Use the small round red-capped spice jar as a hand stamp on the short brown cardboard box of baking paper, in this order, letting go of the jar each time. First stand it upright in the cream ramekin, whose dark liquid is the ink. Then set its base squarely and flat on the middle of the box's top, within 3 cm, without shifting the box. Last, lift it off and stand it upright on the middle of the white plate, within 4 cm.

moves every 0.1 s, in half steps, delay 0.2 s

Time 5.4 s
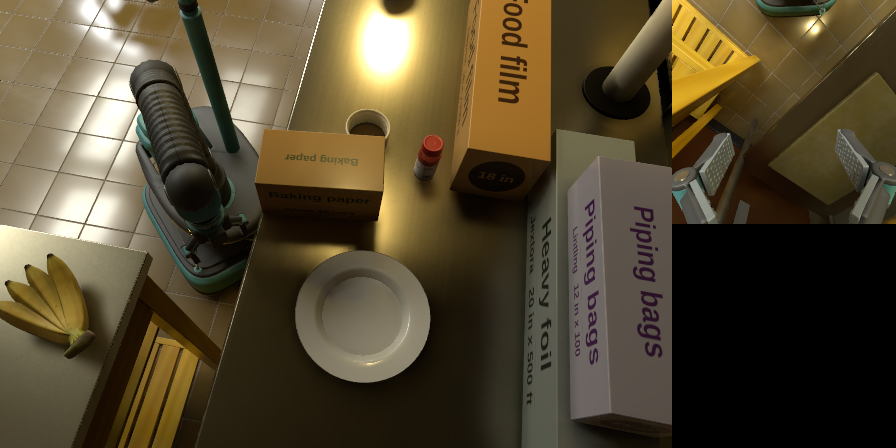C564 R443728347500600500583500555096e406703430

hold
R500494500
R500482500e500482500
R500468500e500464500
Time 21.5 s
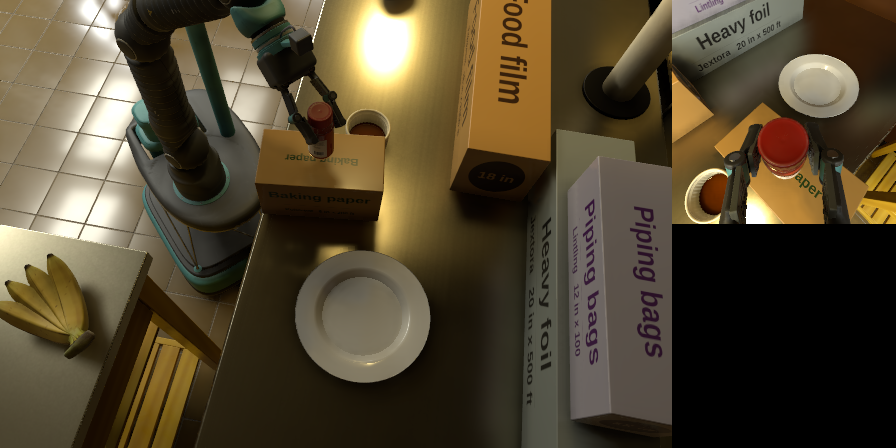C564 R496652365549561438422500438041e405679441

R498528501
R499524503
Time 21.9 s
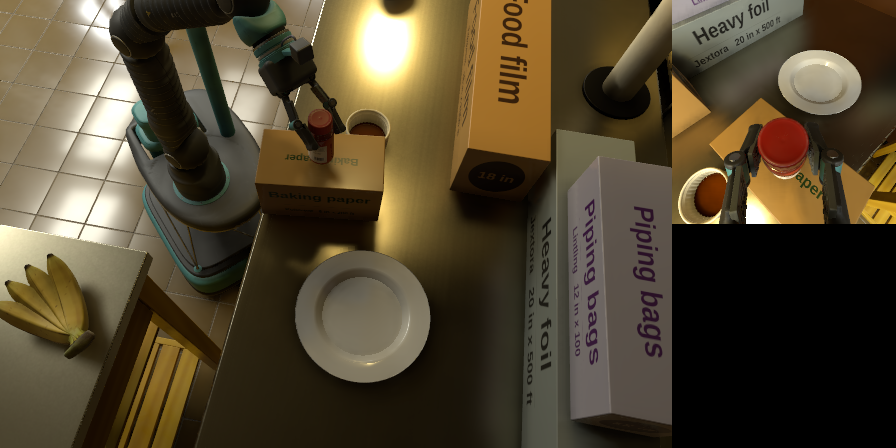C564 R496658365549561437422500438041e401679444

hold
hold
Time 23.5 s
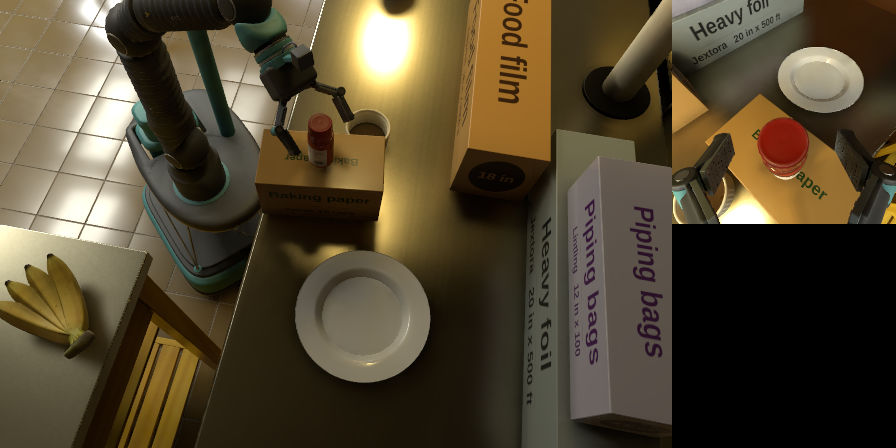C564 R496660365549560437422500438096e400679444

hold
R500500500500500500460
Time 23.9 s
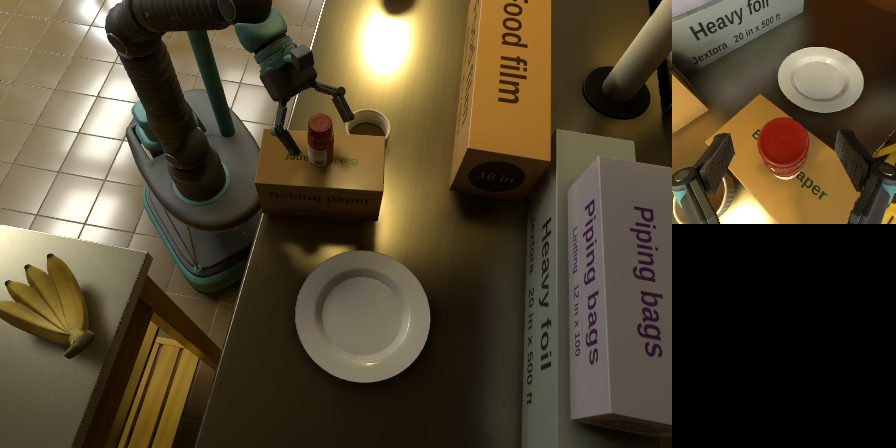C564 R496660365549560437422500438096e400679444

hold
hold
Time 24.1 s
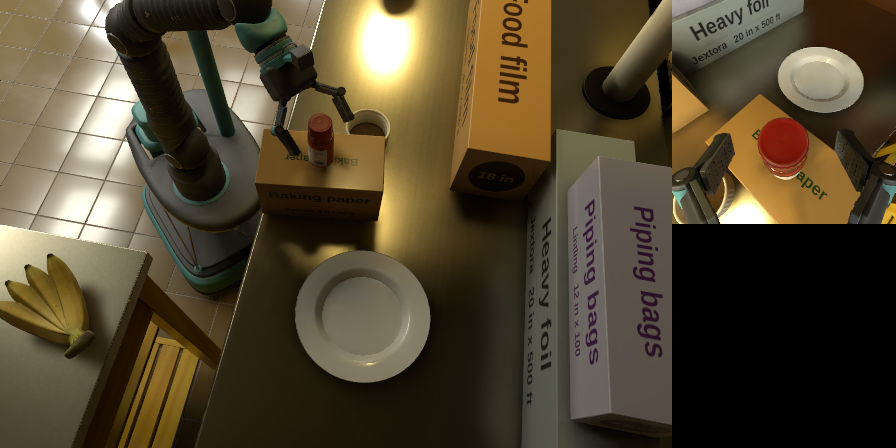C564 R496660365549560437422500438096e400679444

hold
hold
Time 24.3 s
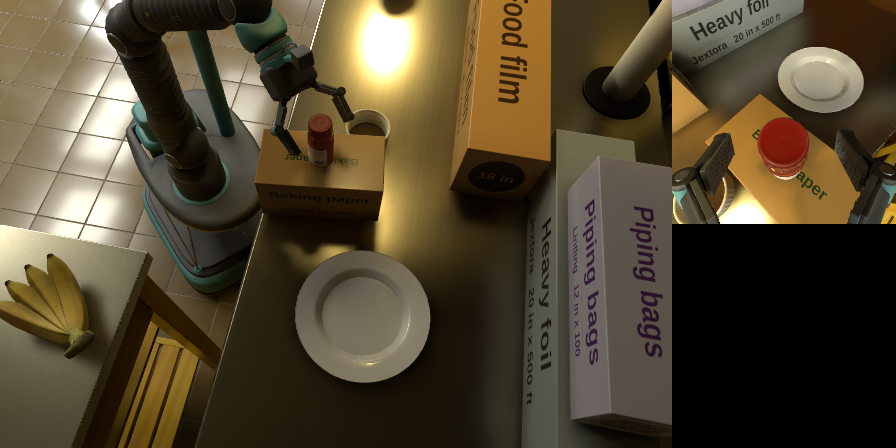C564 R496660365549560437422500438096e400679444

R500500500500500500460
R500500500500500500460
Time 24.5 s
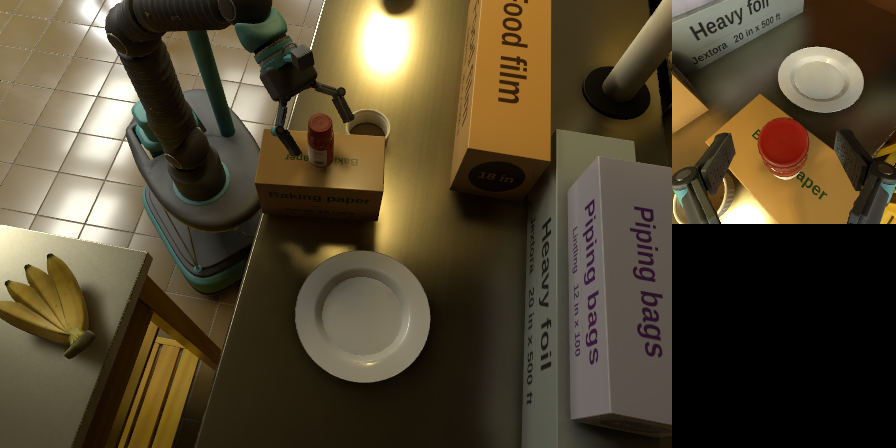C564 R496660365549560437422500438090e400679444

R500500500500500500465
hold
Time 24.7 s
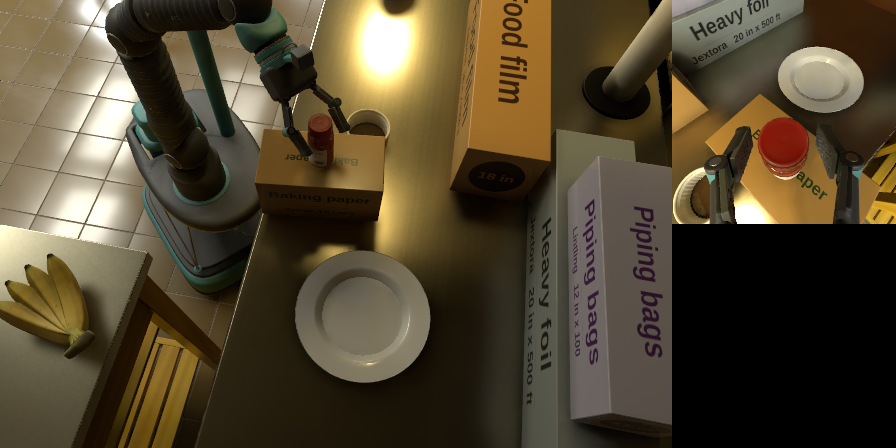C564 R496660365549560437422500438056e400679444

hold
hold
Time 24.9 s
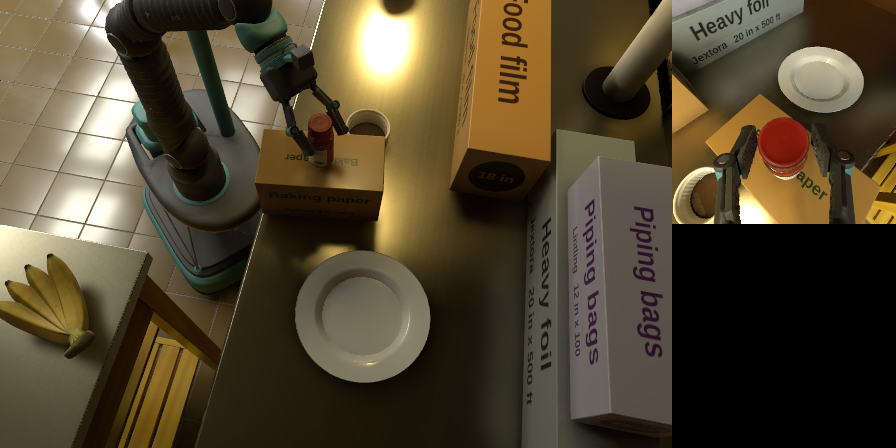C564 R496660365549560437422500438043e400679444

hold
R499486498
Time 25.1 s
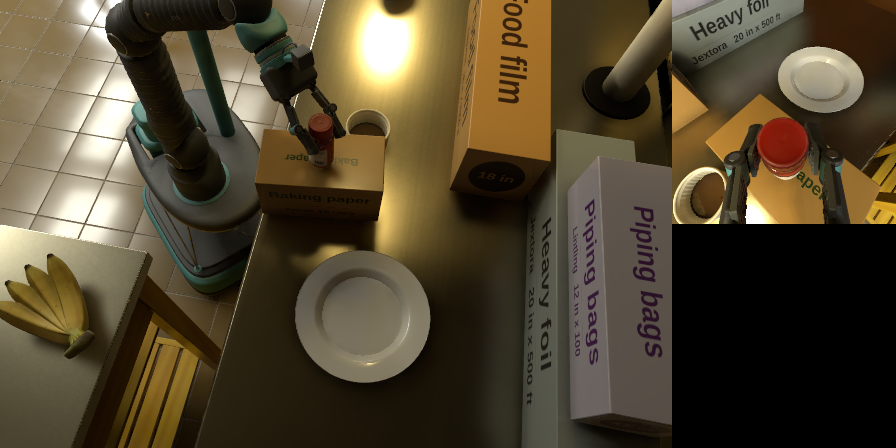C564 R496660365549560437422500438041e400679444

R499462498
R501450478500502500500
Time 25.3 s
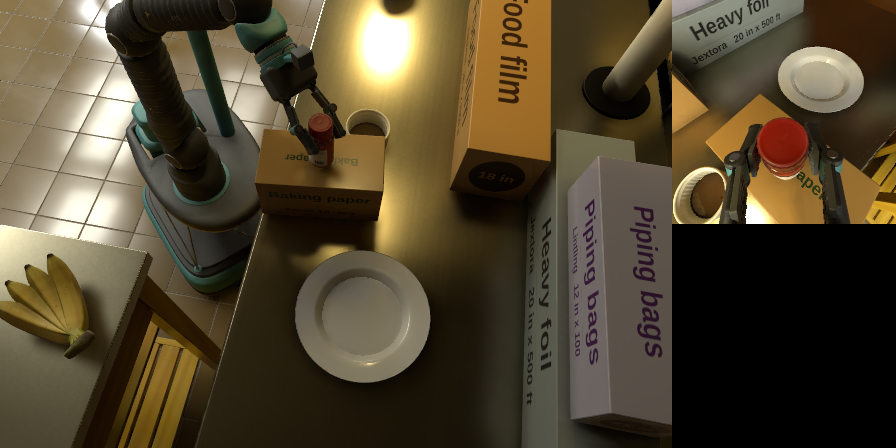C564 R496659365549560437422500438041e401679444

R507456445500506500500
R514480415500508500500
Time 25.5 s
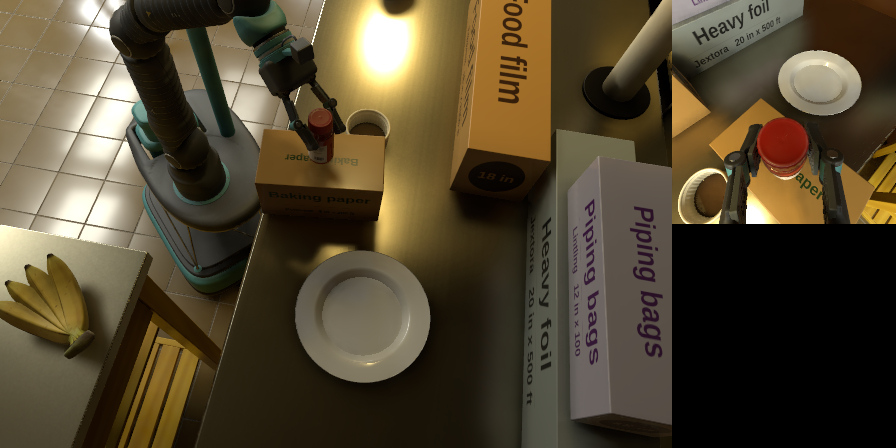C564 R496653363549560437421500438041e405679441

R515504400500510500500
R515524396497510499500
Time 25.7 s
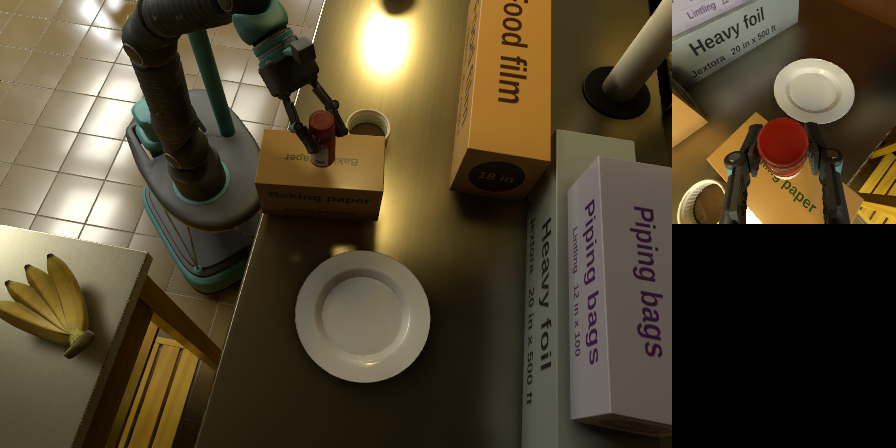C564 R498651355547561436420500440041e413680435

R518542397497510499500
R517550406497508499500
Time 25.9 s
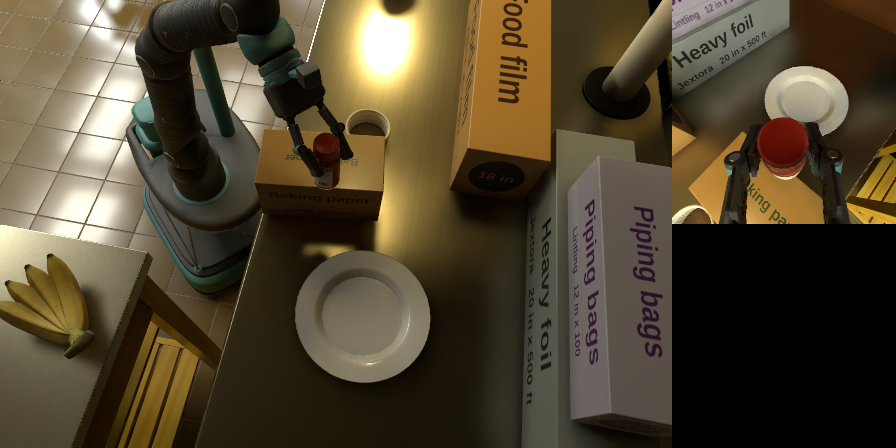C564 R499653344545561435418500443041e418682429

R517558412500506500500
R515558419500506500500
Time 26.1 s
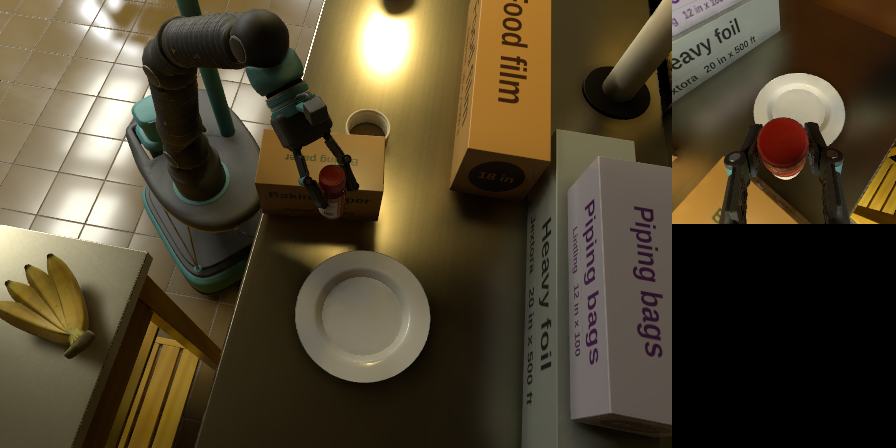C564 R501659333543560433416500446041e421683424

R515556425500506500500
R512550435
